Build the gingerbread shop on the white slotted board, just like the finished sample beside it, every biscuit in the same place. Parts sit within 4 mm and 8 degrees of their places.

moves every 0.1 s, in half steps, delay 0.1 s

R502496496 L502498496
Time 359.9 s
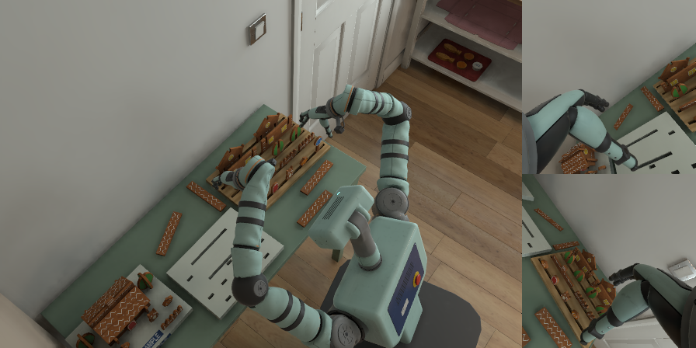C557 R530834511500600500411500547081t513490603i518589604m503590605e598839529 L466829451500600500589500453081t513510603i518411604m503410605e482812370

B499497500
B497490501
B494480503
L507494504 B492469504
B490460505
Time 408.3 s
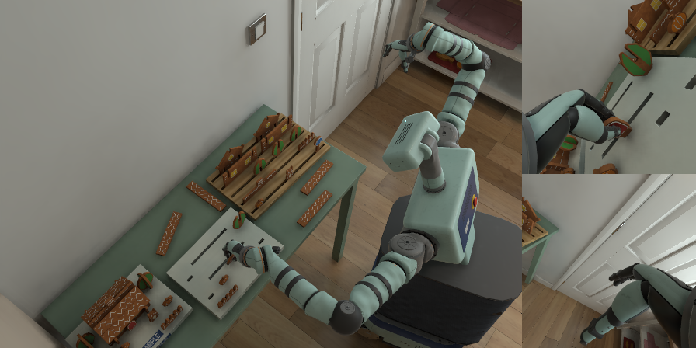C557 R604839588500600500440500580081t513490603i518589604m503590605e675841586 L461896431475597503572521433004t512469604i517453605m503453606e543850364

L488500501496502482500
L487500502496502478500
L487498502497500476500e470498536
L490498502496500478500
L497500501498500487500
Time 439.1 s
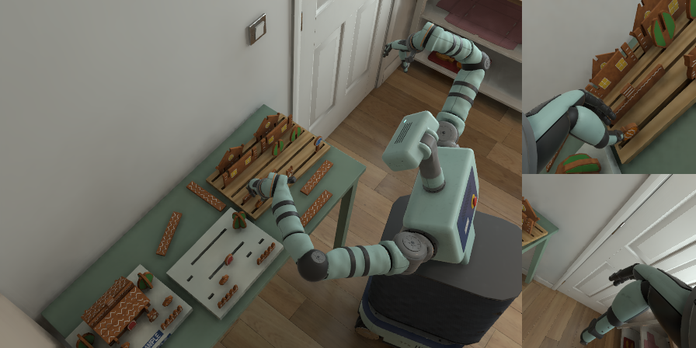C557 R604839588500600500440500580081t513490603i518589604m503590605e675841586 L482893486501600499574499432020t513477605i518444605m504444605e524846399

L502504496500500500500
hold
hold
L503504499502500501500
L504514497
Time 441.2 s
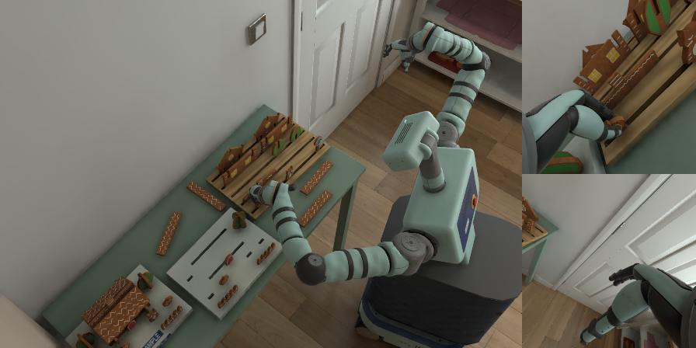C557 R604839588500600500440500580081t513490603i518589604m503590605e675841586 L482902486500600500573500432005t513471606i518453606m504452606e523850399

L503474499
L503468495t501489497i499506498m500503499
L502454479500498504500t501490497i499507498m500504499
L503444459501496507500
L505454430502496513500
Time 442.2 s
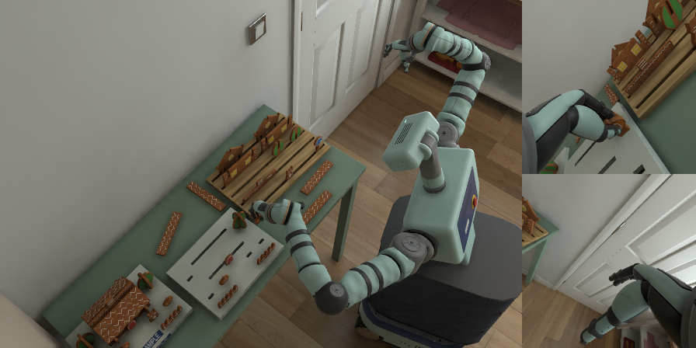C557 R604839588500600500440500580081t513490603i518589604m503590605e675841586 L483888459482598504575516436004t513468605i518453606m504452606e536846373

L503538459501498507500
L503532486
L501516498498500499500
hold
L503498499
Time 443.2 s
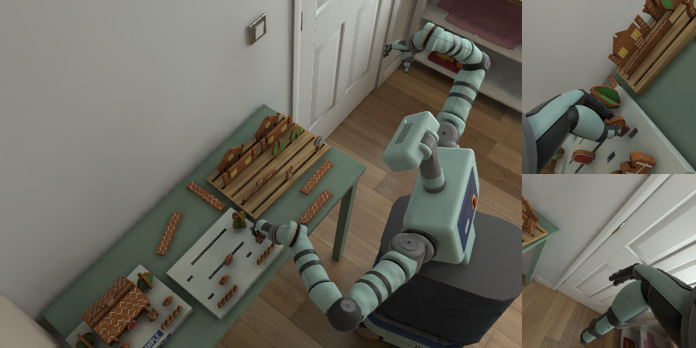C557 R604839588500600500440500580081t513490603i518589604m503590605e674841586 L484896449475597506575523438004t513468605i518452606m504452606e543848365

L512504499
L510502498
L510502498
L509502500
L507502499
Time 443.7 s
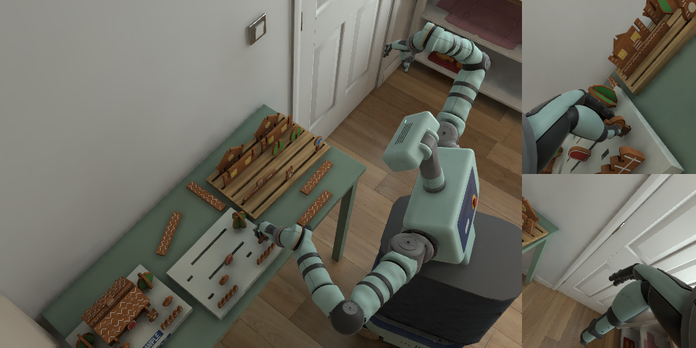C557 R604839588500600500440500580081t513490603i518589604m503590605e674841586 L486898449474596508575525439004t513468605i518452606m504452606e544849364

L500500500498500495500
L493500501497500485500
L488500501496502478500e483492520
L488500501496502473500
L491498500496500473500
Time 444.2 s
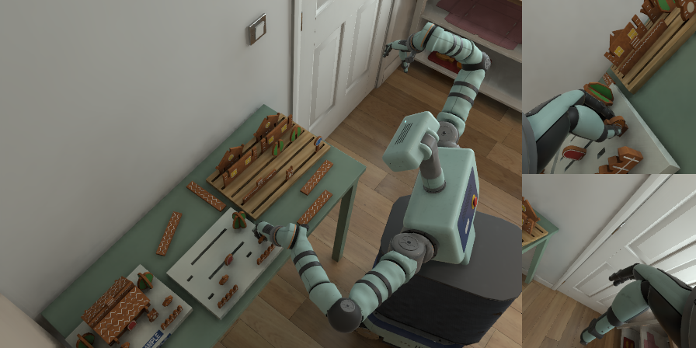C557 R604839588500600500440500580081t513490603i518589604m503590605e674841586 L485899450484599506577516438004t513468605i518452606m504452605e542848366

L496502500498500483500
L500506500
L503508499
L503506499
L501502498
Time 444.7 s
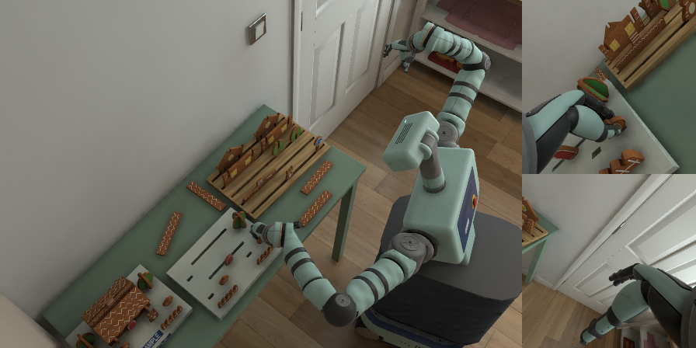C557 R604839588500600500440500580081t513490603i518589604m503590605e675841586 L484901450497600504578505437004t513468605i518452606m504452606e540848369

hold
hold
Lt501495498i500504498m500502499
Lt500501500i500501500m500501500
Li500499500m500499500
Lt500501500i500498500m500498500
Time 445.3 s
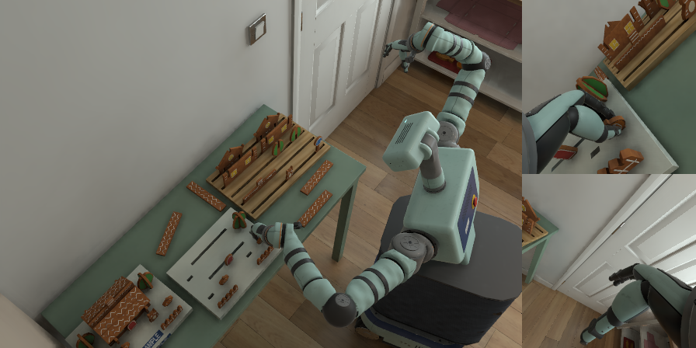C557 R604839588500600500440500580081t513490603i518589604m503590605e675841586 L484902450497600504578505437006t513470605i518452606m504451606e540848369

Lt500502500i500497500m500497500
Lt500503500i500497500m500497500
Lt500507500i500493500m500493500
Lm500495500
hold
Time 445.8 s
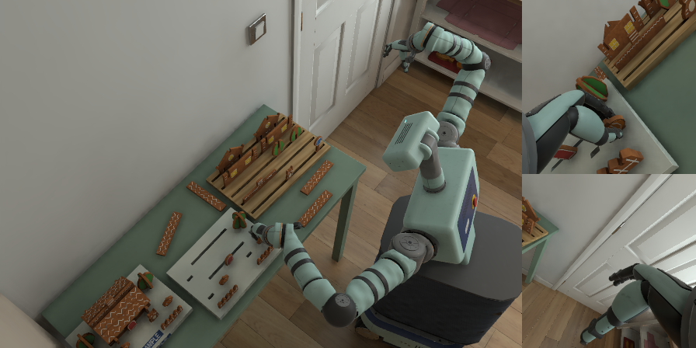C557 R604839588500600500440500580081t513490603i518589604m503590605e675841586 L484902450497600504578505437018t513476605i518445606m504445606e540848369

Li500499500
hold
hold
L503490499
L503476499
L503452504
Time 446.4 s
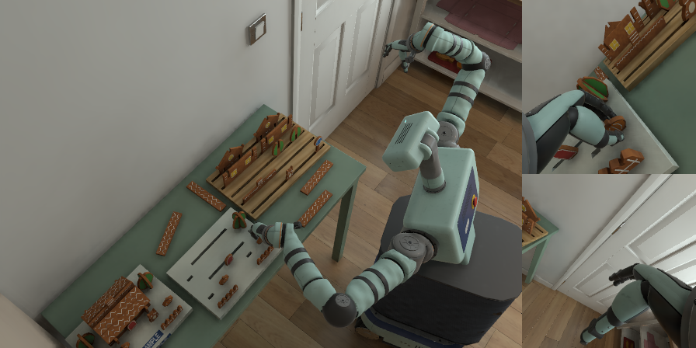C557 R604839588500600500440500580081t513490603i518589604m503590605e675841586 L484901450497600504578505437021t513477605i518444606m504444606e540848368

L505428512
L514430534498502499500
L527454566t500500499i500500499
L537474589498502499500e461482563
L540484597498502499500e460480574
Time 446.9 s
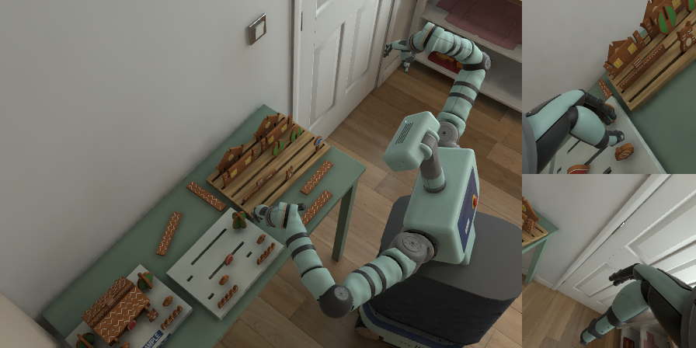C557 R604839588500600500440500580081t513490603i518589604m503590605e675841586 L489886463498600503577504436020t513477604i518445605m504444606e535843377

L541488600498502499500e461482579
L541490598498504499500
L541488595
L541490595501502498500
L541490598501504498500
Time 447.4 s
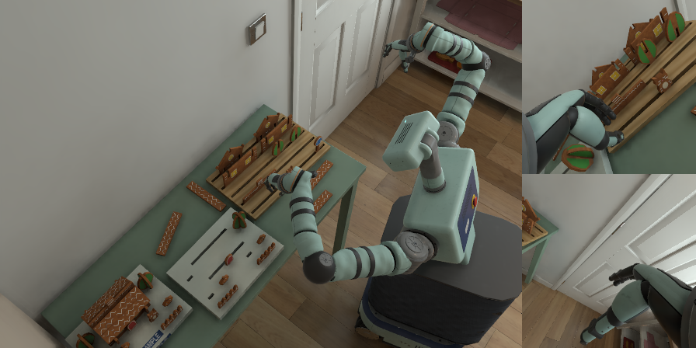C557 R604839588500600500440500580081t513490603i518589604m503590605e675841586 L500884491499600501576501435021t513477604i518444605m504444606e526838400

L540490597498504499500
L537498589
L535512579500502500500
L525522556e500506561
L511528526
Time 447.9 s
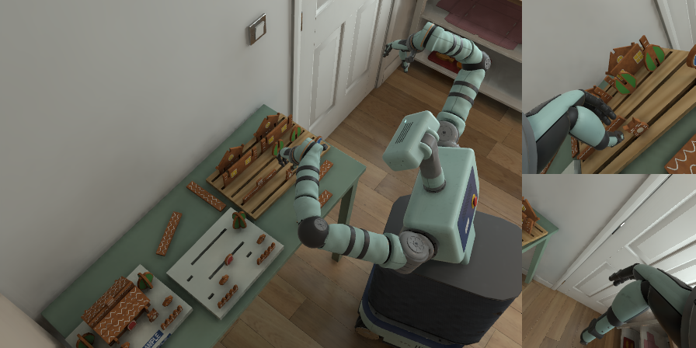C557 R604839589500600500440500580081t513490603i518589604m503590605e675841586 L509886514500600499574499433021t513477604i518444605m504444606e525837424

L503522504
L501510498
hold
hold
hold
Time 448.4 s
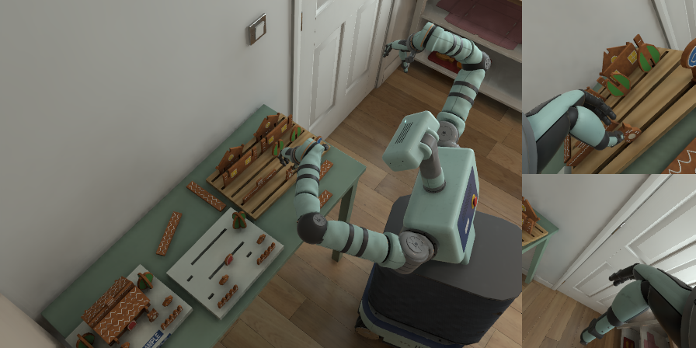C557 R604839588500600500440500580081t513490603i518589604m503590605e675841586 L510889516500600500574500433021t513477604i518444605m504444606e524838425

hold
hold
L501496494
hold
hold
hold
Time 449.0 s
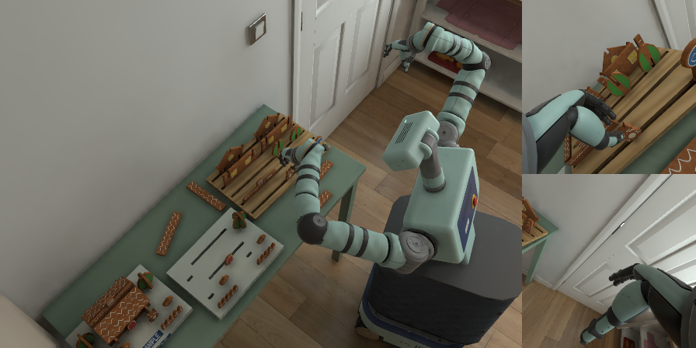C557 R604839588500600500440500580081t513490603i518589604m503590605e675841586 L510889515500600500574500433021t513477604i518444605m504444606e524838424

L502506496
L502516496
L499526497
L499532497
L501528498
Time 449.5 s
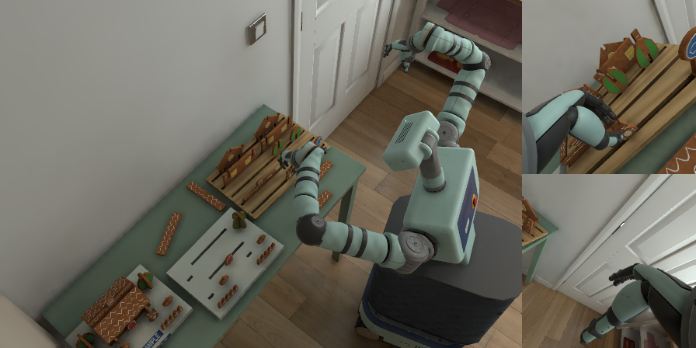C557 R604839588500600500440500580081t513490603i518589604m503590605e675841586 L510895515500600500574500433021t513477604i518444605m504444606e523841425

L502520496
L502508496
hold
hold
Lt500496500i500504500m500506499
hold
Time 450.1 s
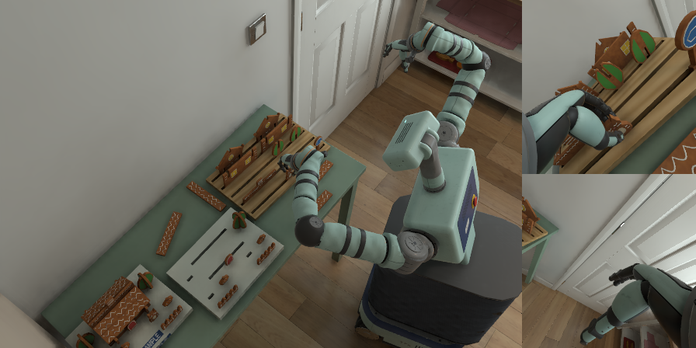C557 R604839588500600500440500580081t513490603i518589604m503590605e675841586 L510898515500600500574500433020t513477604i518444605m504444606e523843425

hold
Lt500497500i500504500m500504500
Lt500497500i500504500m500504500
Li500504500m500504500
Lt500497500i500504500m500504500
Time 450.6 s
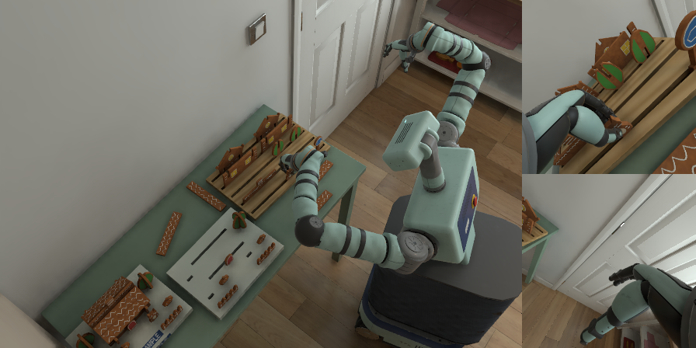C557 R604839588500600500440500580081t513490603i518589604m503590605e675841586 L510898515500600500574500433008t513472604i518451605m504452605e523843425

Lt500497500i500504500m500504500
L502494496t500501500i500504500m500499500
L502486496t500499500i500501500m500501500
L501478498t500494498i499502499m500502499
L501470498t501490497i499503498m500503499
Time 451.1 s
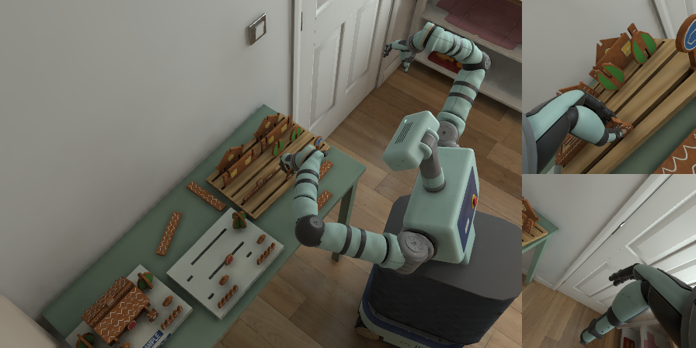C557 R604839588500600500440500580081t513490603i518589604m503590605e675841586 L510896515500600500574500433006t513472605i518454605m503454606e523841425

L498460487
L491448470501500503500i500505498m500504498
L478450446502500505500
L465470419501498507500
L459488402501498507500
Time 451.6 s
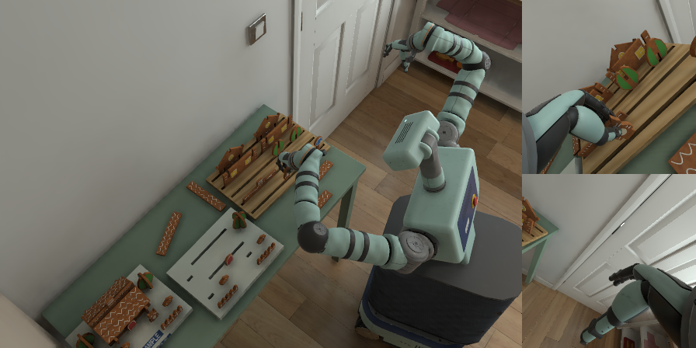C557 R604839589500600500440500580081t513490603i518589604m503590605e675841586 L506886506497600501574503433004t513470604i518454605m503454605e524838417

L456492398501498507500
L458492399502498510500e519506411
L458492399502498510500
L458492399501498507500
L457494401501498507500
